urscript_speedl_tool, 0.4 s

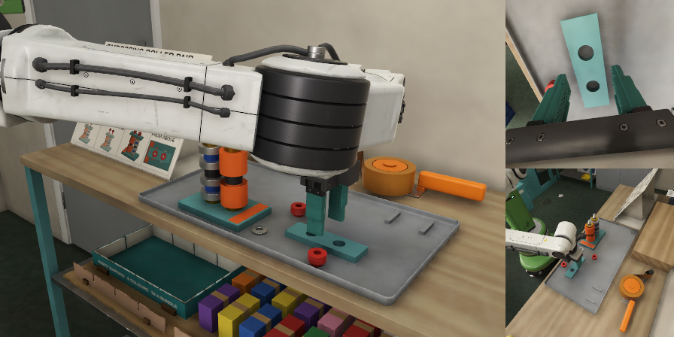R 123 380 728, -1 100 0, 64 0 77, 55. Camera 432, 0 37 93, 100 0 0

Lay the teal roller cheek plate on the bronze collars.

speedl(in_tool([-0.001, 0.001, 0.072, 0.00, 0.00, 0.00]), a=5)
rq_move(105)
